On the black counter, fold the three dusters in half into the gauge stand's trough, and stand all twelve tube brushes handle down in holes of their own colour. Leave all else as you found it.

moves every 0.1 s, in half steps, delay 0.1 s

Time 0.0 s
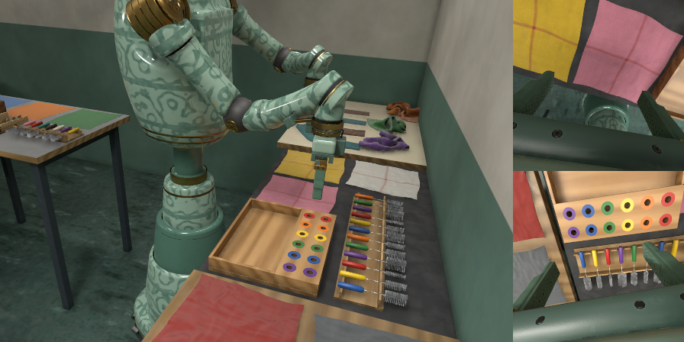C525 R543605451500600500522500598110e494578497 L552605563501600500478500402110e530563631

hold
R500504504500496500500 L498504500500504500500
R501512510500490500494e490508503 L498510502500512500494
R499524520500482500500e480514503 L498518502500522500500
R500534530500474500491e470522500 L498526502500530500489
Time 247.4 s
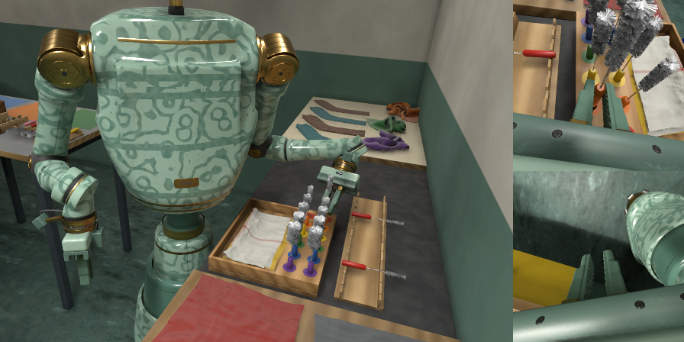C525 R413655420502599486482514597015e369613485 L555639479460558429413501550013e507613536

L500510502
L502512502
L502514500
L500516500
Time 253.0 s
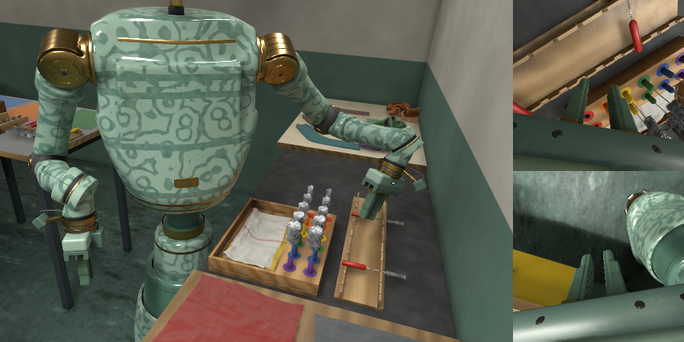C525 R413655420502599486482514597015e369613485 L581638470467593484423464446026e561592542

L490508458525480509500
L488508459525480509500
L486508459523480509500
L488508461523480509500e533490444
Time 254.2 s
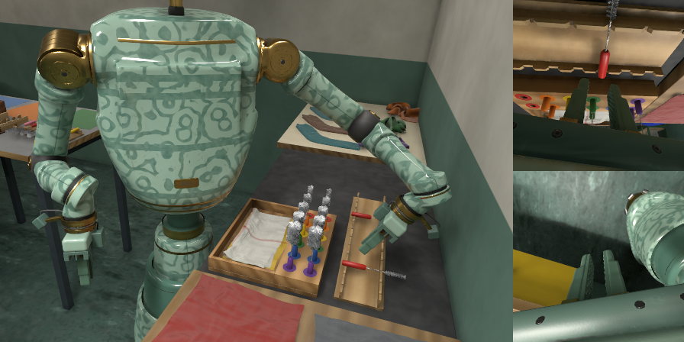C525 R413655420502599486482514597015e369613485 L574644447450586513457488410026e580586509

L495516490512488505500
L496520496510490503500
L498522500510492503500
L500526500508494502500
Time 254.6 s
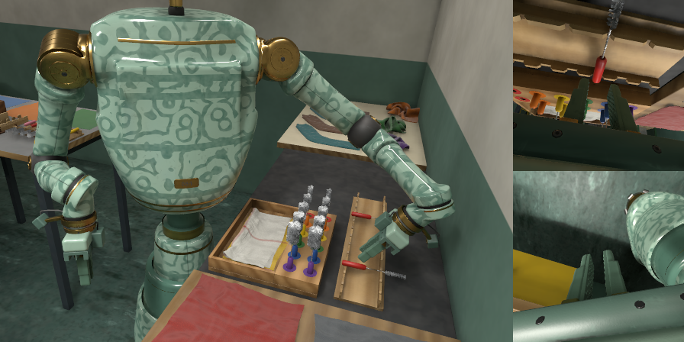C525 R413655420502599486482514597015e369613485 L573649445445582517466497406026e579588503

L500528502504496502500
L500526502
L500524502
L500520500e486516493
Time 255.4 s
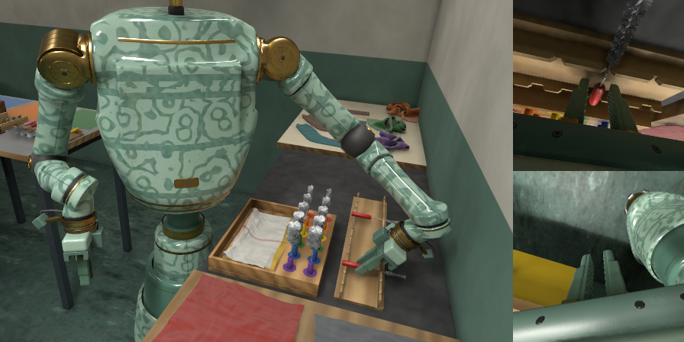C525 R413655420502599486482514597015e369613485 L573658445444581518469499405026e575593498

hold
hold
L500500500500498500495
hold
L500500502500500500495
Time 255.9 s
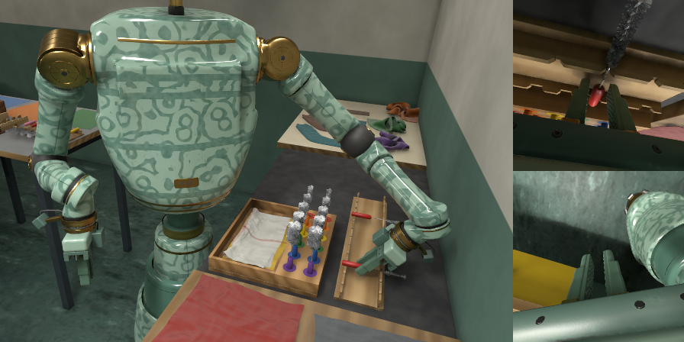C525 R413655420502599486482514597015e369613485 L573658445444581518469499405024e575593498

hold
L500498500500500500495
hold
L500498500500500500496
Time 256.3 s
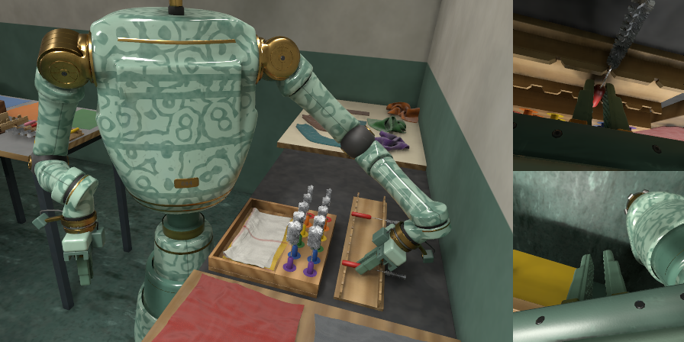C525 R413655420502599486482514597015e369613485 L573659445444581518469499405013e575593498

hold
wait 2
L500492500
L500484500
L500474500
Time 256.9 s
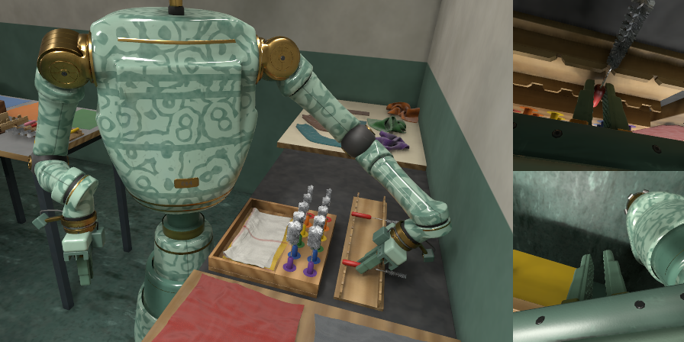C525 R413655420502599486482514597015e369613485 L573657445444581518469499405013e575593499

L498468500
L498468500
L500472502
L502474506498502500500
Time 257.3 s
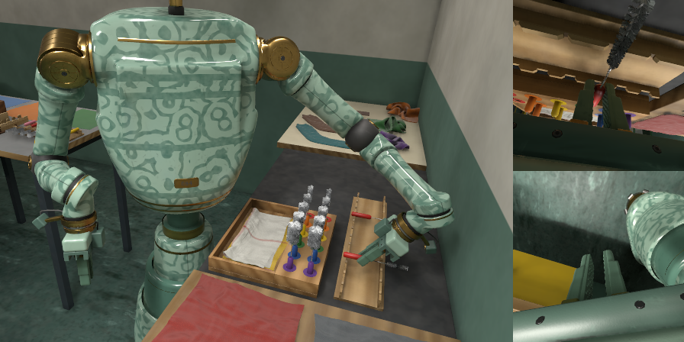C525 R413655420502599486482514597015e369613485 L573651445444581518469499405013e578590501

L503476512496504498500
L505478520492508496500
L505480524490510497500
L510482532486512495500e504486546
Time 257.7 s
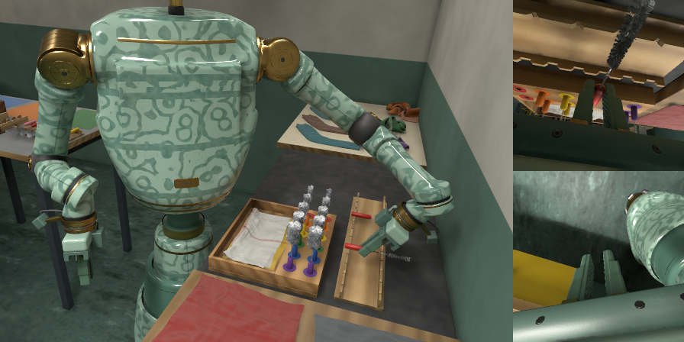C525 R413655420502599486482514597015e369613485 L574646448446583516465496406013e580586505

L510482538484514495500e503486554
L510482542482516493500
L512482543480518493500
L513482547478520493500
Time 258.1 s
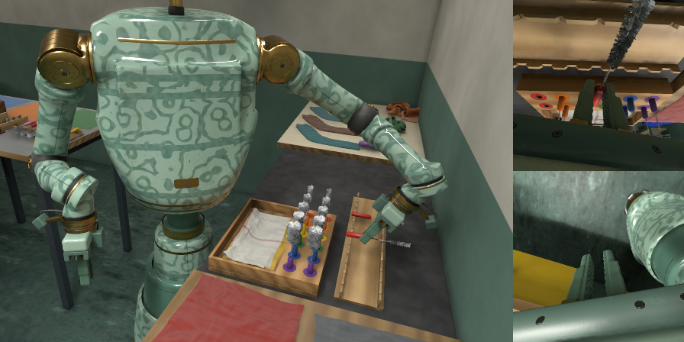C525 R413655420502599486482514597015e369613485 L576643455451586511457487411013e581583517

L513484549475520491500
L513484549474522491500e468506572
L513486551473522489500e456518568
L513486551473524489500e447522565
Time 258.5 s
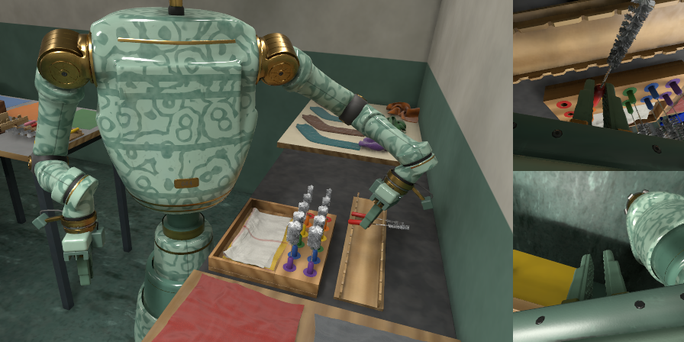C525 R413655420502599486482514597015e369613485 L579639466459591500441473424013e577581532

L513488551473524489500e443524559
L513490549473524489500e439528551
L512490545473524489500
L510490542473524489500
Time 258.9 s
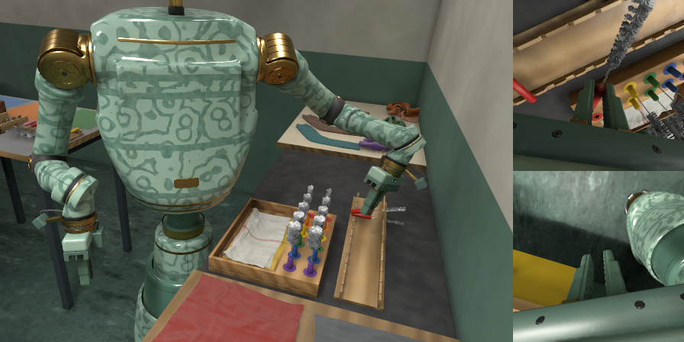C525 R413655420502599486482514597015e369613485 L582637477466593487426465442013e565586545

L510492538473522489500
L508494532473522489500
L505496526473522489500
L503496520475522491500e454528502
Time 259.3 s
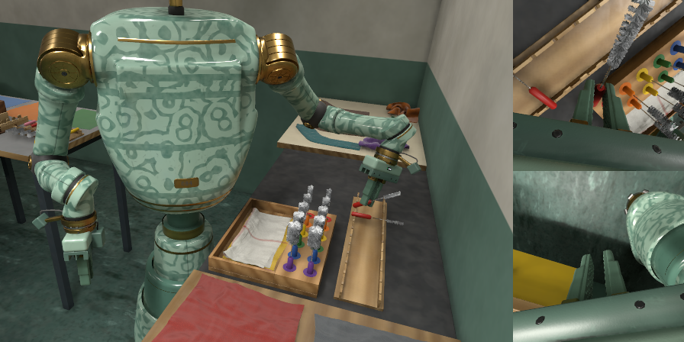C525 R413655420502599486482514597015e369613485 L584635484470592475416462460013e552591551

L501496514477520491500
L494498508477518491500
L488498507477520491500
L480498509475520491500
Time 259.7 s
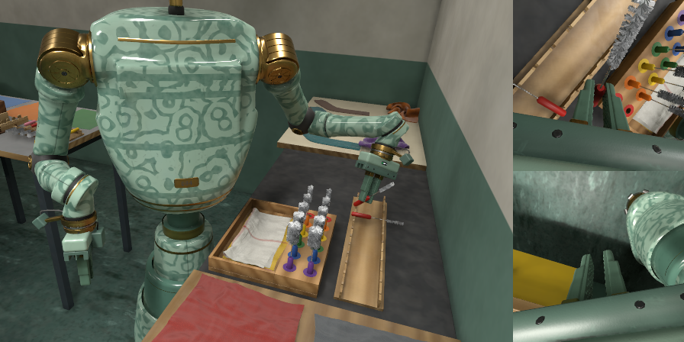C525 R413655420502599486482514597015e369613485 L584634488472588462409464482013e543597551

L472498509475520491500
L462498510475520491500e442524495
L457498512475522491500
L451498513474522491500
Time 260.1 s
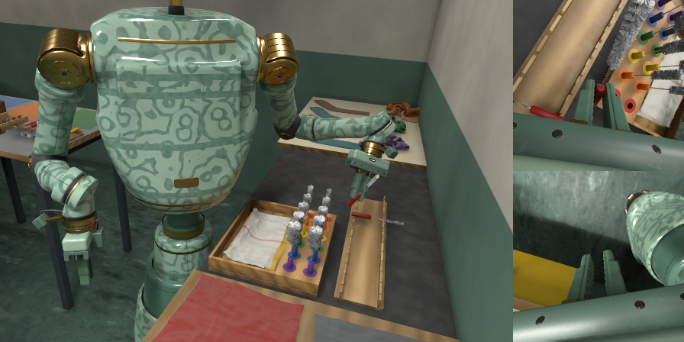C525 R413655420502599486482514597015e369613485 L578634490472583452405468500013e532601551

L449498515474522491500
L447498515475522491500
L447498515477520491500e438508493
L447500515478518493500
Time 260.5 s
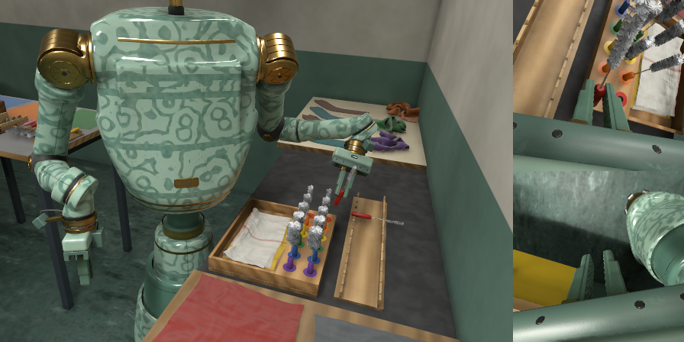C525 R413655420502599486482514597015e369613485 L567634493469575442405477521013e518604551

L449500513478518493500
L453500513480518493500
L456498510482516493500
L462500508484514495500
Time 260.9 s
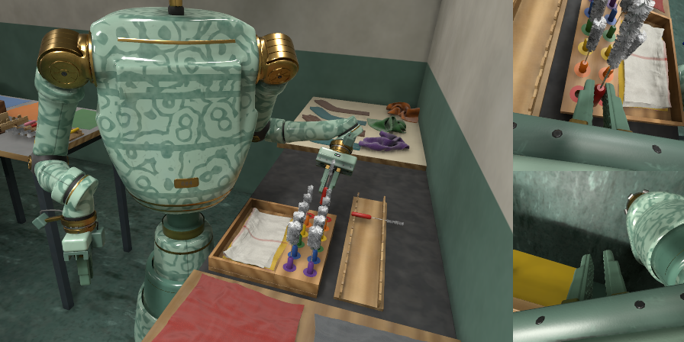C525 R413655420502599486482514597015e369613485 L556634495466567434408488536013e506604549

L470502508486512495500
L478504505488510497500e484494503
L484508499490510497500e490494505
L486516493492508498500
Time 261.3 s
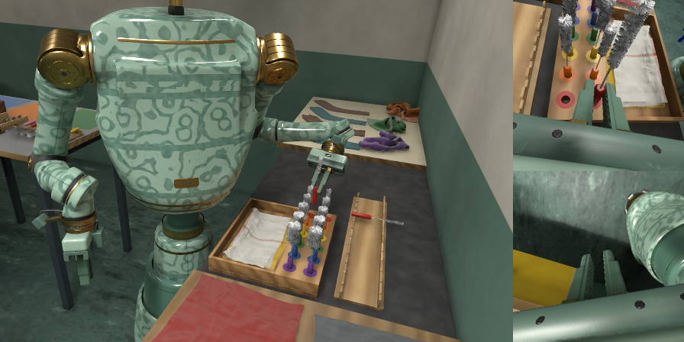C525 R413655420502599486482514597015e369613485 L549634497462561430411497546013e500603549

L489524491494504498500
L491522490496502498500
L496516492
L498508496500502500500
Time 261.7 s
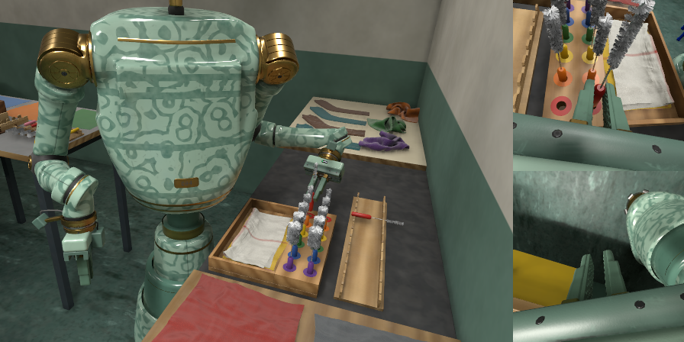C525 R413655420502599486482514597015e369613485 L547639495460558429413501549013e498604546

hold
hold
L500502500
L500506502
L500512502
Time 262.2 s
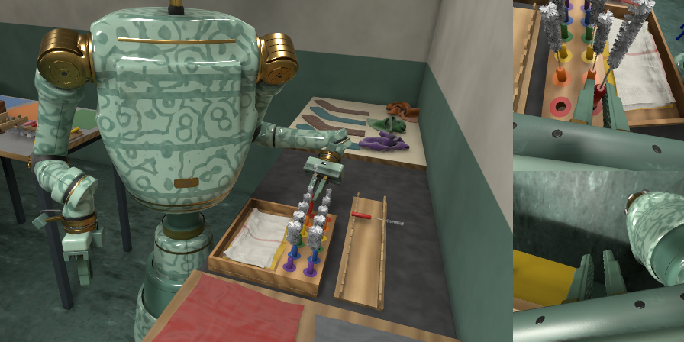C525 R413655420502599486482514597015e369613485 L547639494460558429413501550013e498605546

L500514500
L500514500e500500500
L500516502e502498504
L500516502e502502500
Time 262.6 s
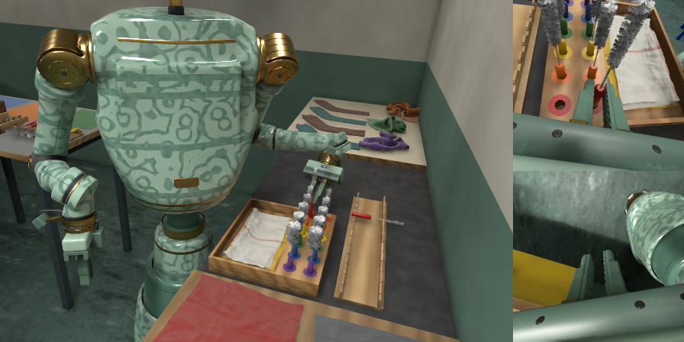C525 R413655420502599486482514597015e369613485 L547642494460558429413501550013e498606545

L500518500e500506492
L500520500e500504492
L500520500e502502496
L500516500e502500502
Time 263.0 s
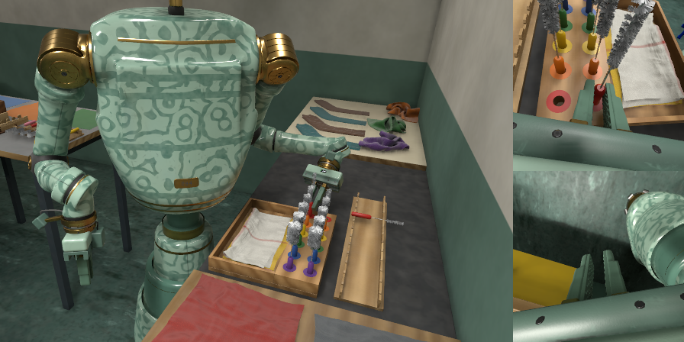C525 R413655420502599486482514597015e369613485 L547646494460558429413501550013e498606544

L502512500e502498504
Le502498504
hold
hold
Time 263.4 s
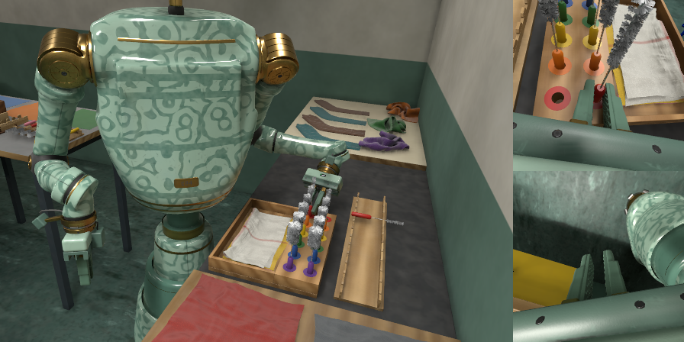C525 R413655420502599486482514597015e369613485 L547649494459558429413500550013e499606545

hold
L500500500500500500513
hold
hold
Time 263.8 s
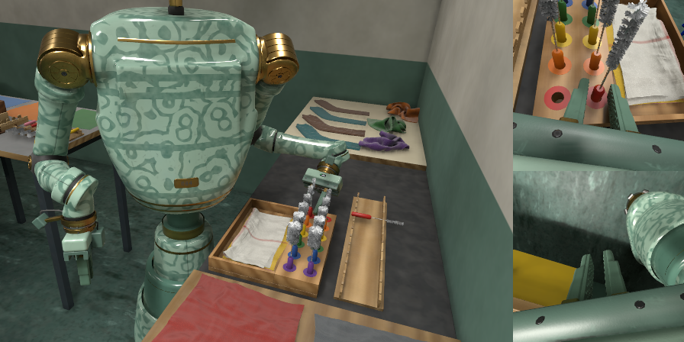C525 R413655420502599486482514597015e369613485 L547649494459558429413500550026e499606545

hold
hold
hold
hold
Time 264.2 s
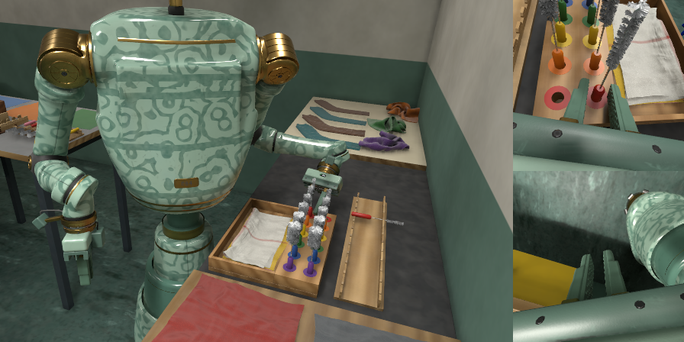C525 R413655420502599486482514597015e369613485 L547649494459558429413500550026e499606545

hold
hold
L502494508
L507488516
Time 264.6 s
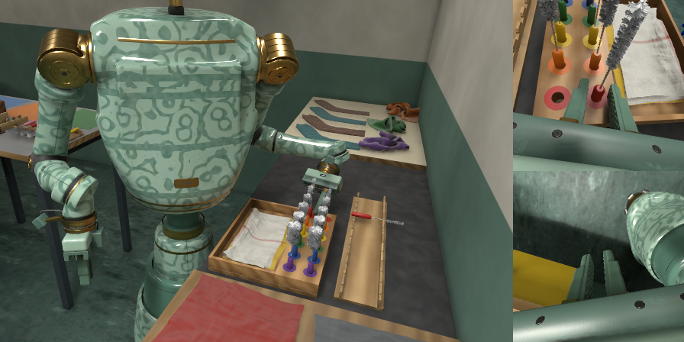C525 R413655420502599486482514597015e369613485 L547649494459558429413500550026e499606545

L511482523
L513478527
L515478527
L515480523
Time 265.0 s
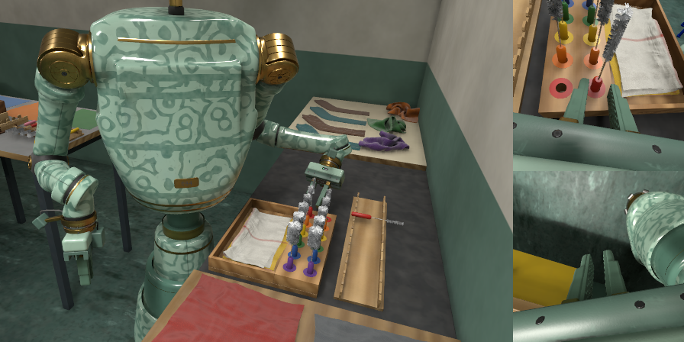C525 R413655420502599486482514597015e369613485 L549646499459558429413500550026e501603549

L515482515
L517484509502498500500
L518486507504496502500
L520488507506494504500
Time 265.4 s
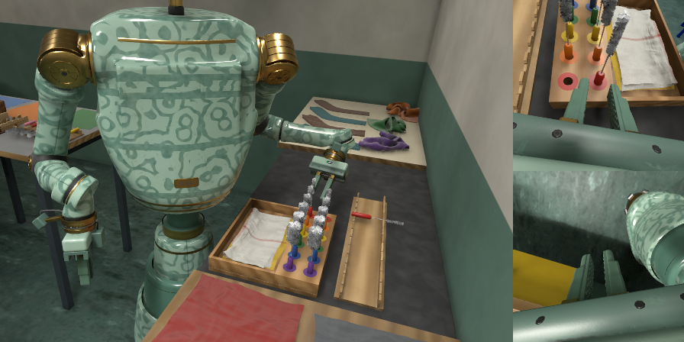C525 R413655420502599486482514597015e369613485 L553642503460559430413500549026e504600553

L522490505510490503500
L524490505514488505500
L528490504518486505500e518496507
L530490502520484507500
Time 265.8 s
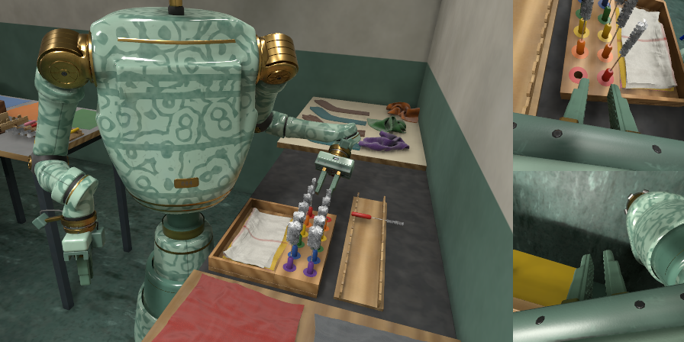C525 R413655420502599486482514597015e369613485 L558639504463563432410492542026e507598556

L532492502523482509500
L532492502523480509500
L532492502525478509500
L530492502526478509500
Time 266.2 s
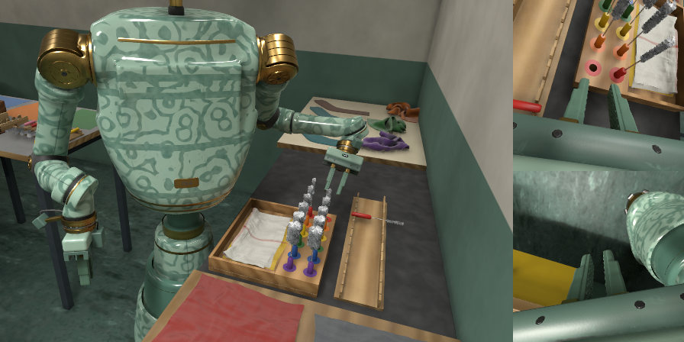C525 R413655420502599486482514597015e369613485 L565638505467572439406481527026e513597559

L532494500529478510500
L532496500529476510500e539486510
L532496500529476510500
L530494502529476510500
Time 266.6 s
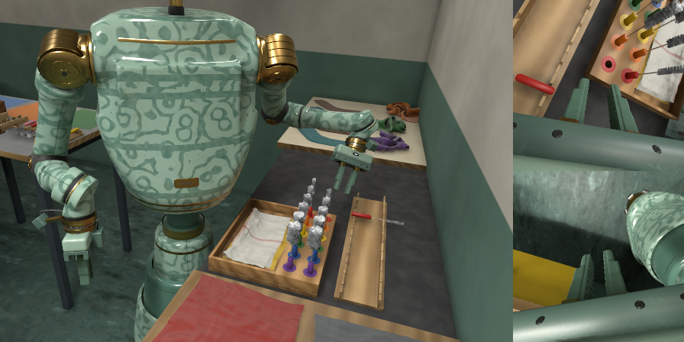C525 R413655420502599486482514597015e369613485 L571637505470580448405470508026e520593562

L528496502529476510500
L526498501526476509500
L524498501526478509500
L522498501525480509500
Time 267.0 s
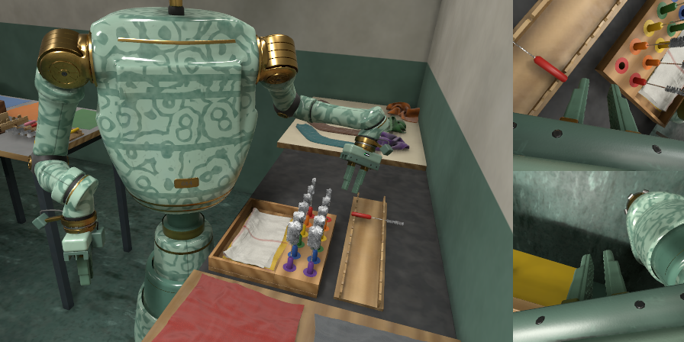C525 R413655420502599486482514597015e369613485 L578636505472588462409463482026e531587564

L520498499523480509500e544478500
L518500499523480509500e544480496
L518502499525482509500e546480494
L518502499525482509500e544486490
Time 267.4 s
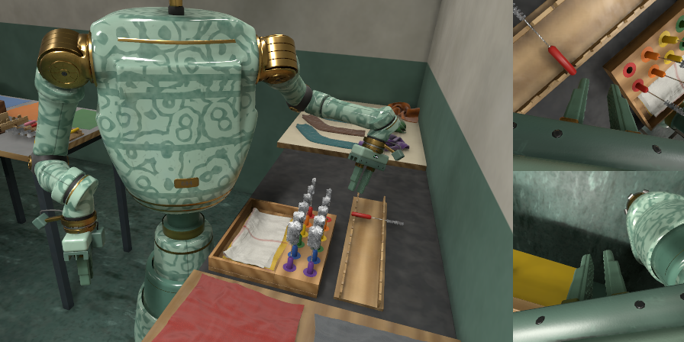C525 R413655420502599486482514597015e369613485 L581636505470591472415462464026e541582565

L518504499523480509500e539492486
L516506499523480509500e541488484
L516506499525480509500e545482484
L516508499526480509500e543488480
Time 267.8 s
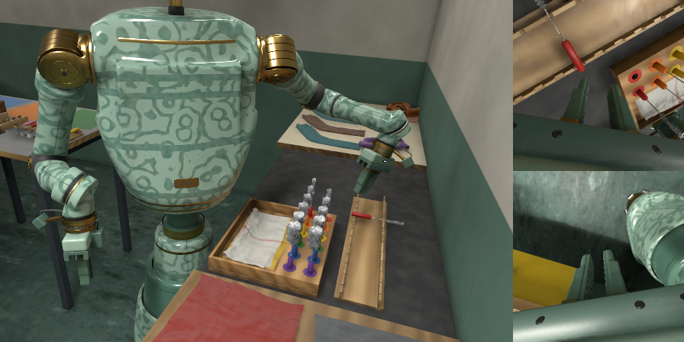C525 R413655420502599486482514597015e369613485 L586637505466593486425464444026e550579562

L514510499526478509500e539496476
L514510499525478509500e541490476
L514510499525480509500e545480476
L514510499525480509500e545478474
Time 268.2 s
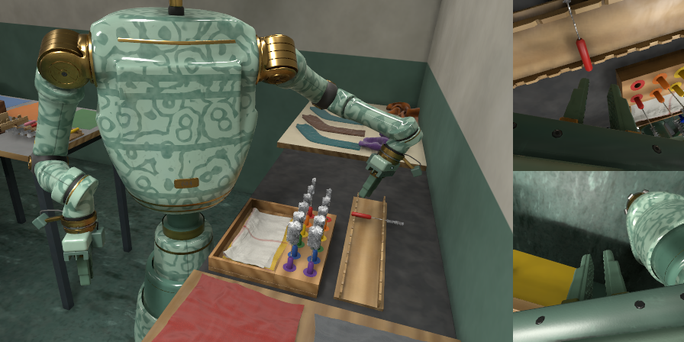C525 R413655420502599486482514597015e369613485 L589640505461592498438472427026e559577558

L512512499523482509500
L510512497521482509500
L510514497520482507500
L508514500520482507500
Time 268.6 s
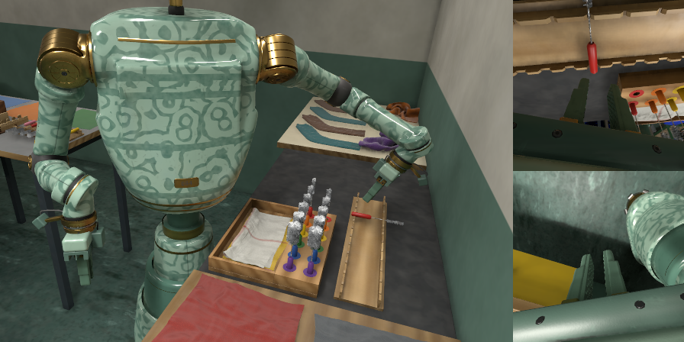C525 R413655420502599486482514597015e369613485 L591642505454588507451481415026e568572552

L506514502518484507500
L506516500516486505500
L504516498514488505500
L502516500514490505500
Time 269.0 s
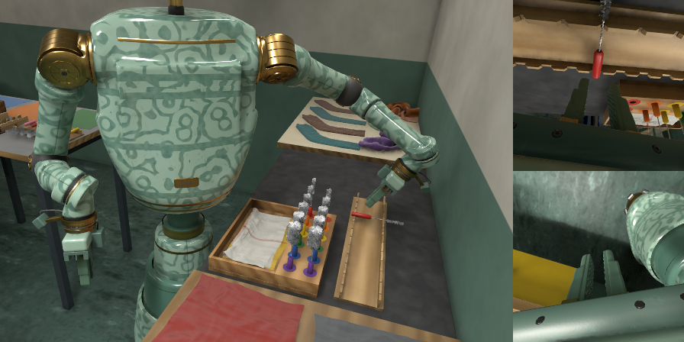C525 R413655420502599486482514597015e369613485 L593646505448585514462491408026e574570546

L500520502512490505500
L498524502510490503500
L498526502508494502500
L500526500
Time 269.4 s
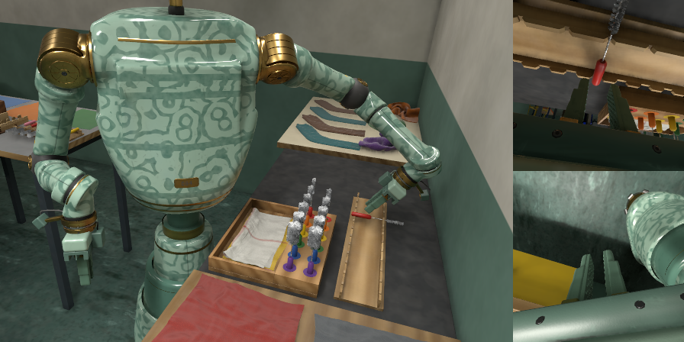C525 R413655420502599486482514597015e369613485 L593651505444581517468498405026e578571540

L500524500502498500500
L500524500
L500522500
L500520500
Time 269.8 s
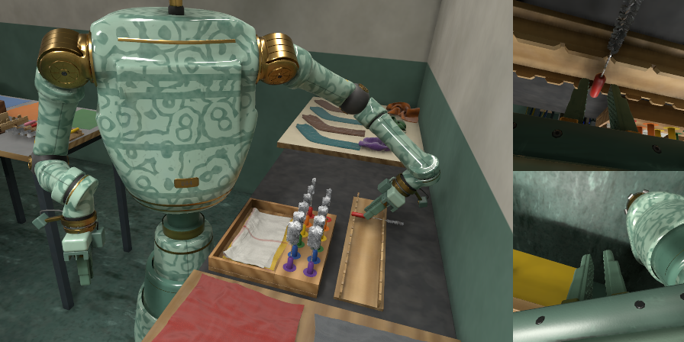C525 R413655420502599486482514597015e369613485 L593656505443581518469500405026e578574537

L500516500
L500510500
hold
hold
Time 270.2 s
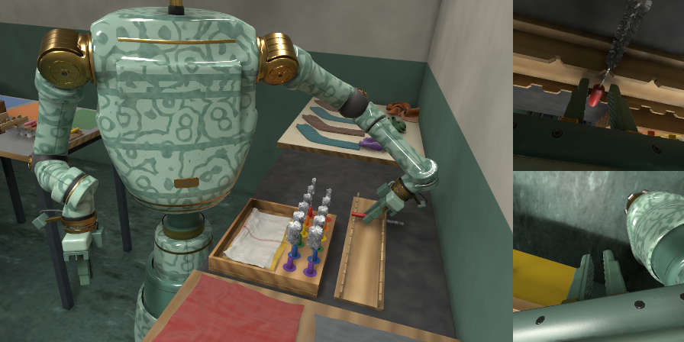C525 R413655420502599486482514597015e369613485 L593659505444581518469500405026e577577536

hold
L500500500500500500495
hold
L500500500500500500495
L500498500
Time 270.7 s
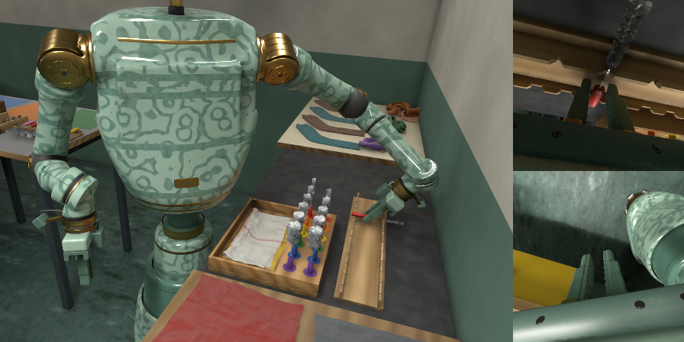C525 R413655420502599486482514597015e369613485 L593659505444581518469500405021e577577536

L500498500500500500495
hold
L500500500500500500496
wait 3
L498492500
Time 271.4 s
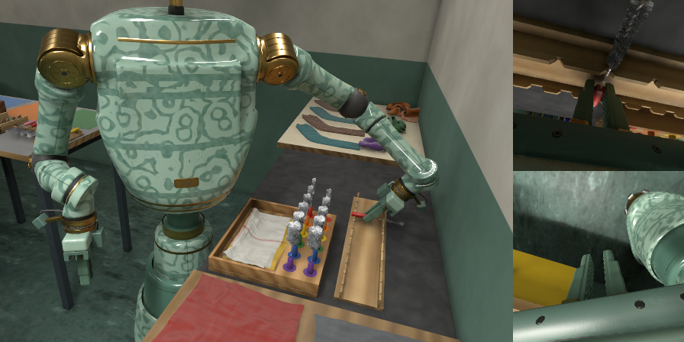C525 R413655420502599486482514597015e369613485 L593659505444581518469500405013e577577536

L498482500
L500472500e501486512
L500468500
L498470500
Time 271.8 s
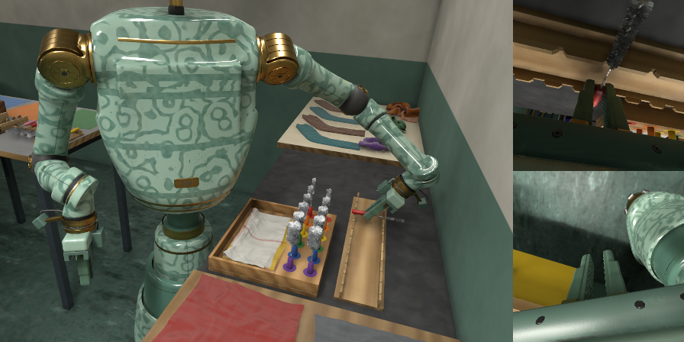C525 R413655420502599486482514597015e369613485 L593657505444581518469500405013e577575537

L498472500
L498474500498502500500
L500476500494504498500
L498480498492508496500
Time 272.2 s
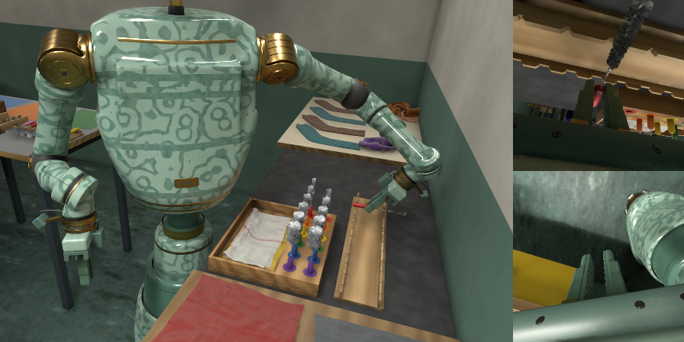C525 R413655420502599486482514597015e369613485 L593650505444581518469499405013e578570540

L496480498490510497500
L494480498486512497500
L494482498484514495500
L492482498482516493500
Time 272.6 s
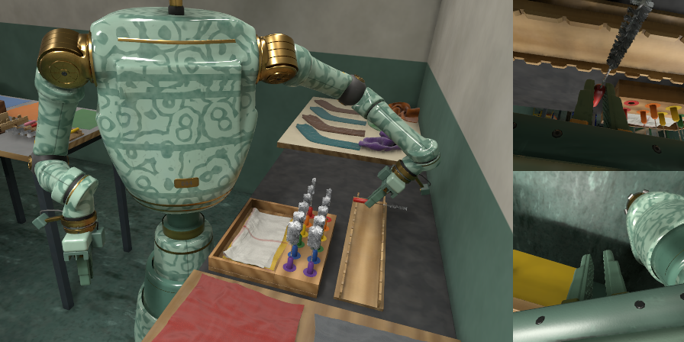C525 R413655420502599486482514597015e369613485 L592646505447584515464494407013e576569545

L492482496478518493500
L492482496475518491500
L492484496475520491500
L490484497475522491500
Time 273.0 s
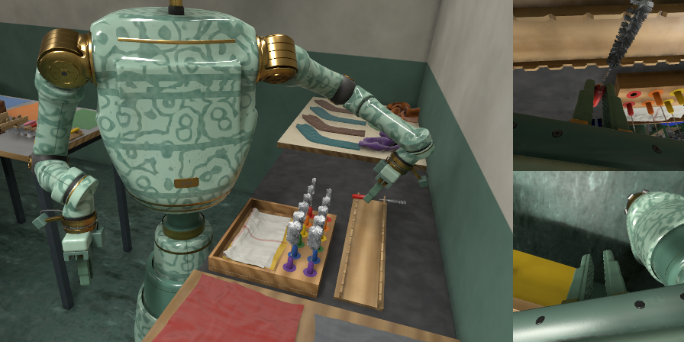C525 R413655420502599486482514597015e369613485 L591641504455589507450481415013e569571551

L490486495473522489500
L490486495471522490500
L488488495471524490500e453534519
L488488495471524490500e451536515
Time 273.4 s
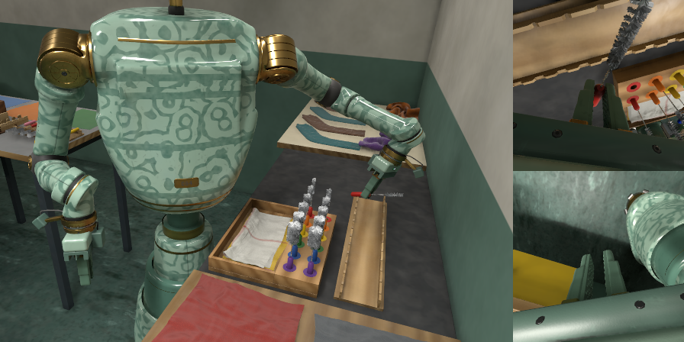C525 R413655420502599486482514597015e369613485 L589638503462592496435470430013e560575557

L486488493471524490500e452534511
L486490493471524490500
L486492493473522489500
L486492495474522491500
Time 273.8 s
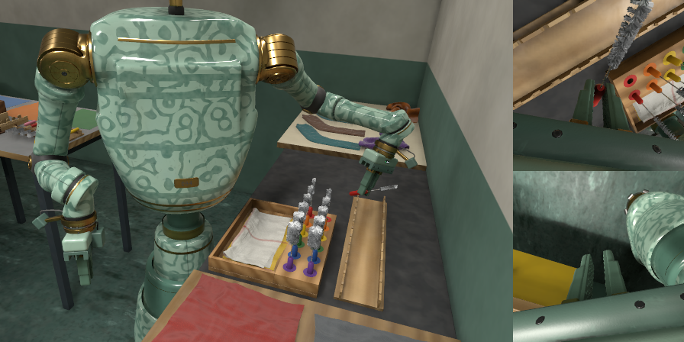C525 R413655420502599486482514597015e369613485 L586636502468593482421464450013e550583560

L486494495474522491500
L486496493475520491500
L486498495477520491500
L486498495477520491500e461530490
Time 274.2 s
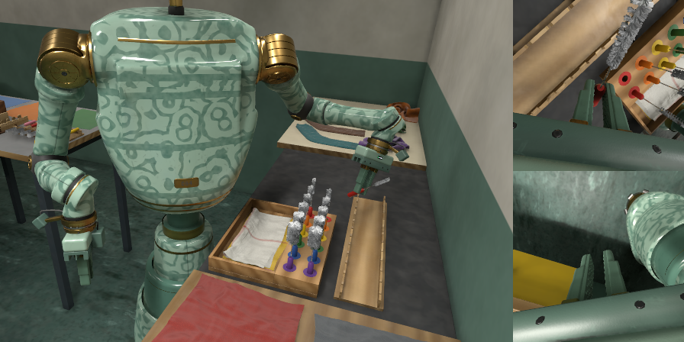C525 R413655420502599486482514597015e369613485 L583635500471591469412462470013e541588560

L482498495475518491500e459532488
L480498493475518491500e459528490
L478498493475520491500e463524490
L478498493475522491500e463522488
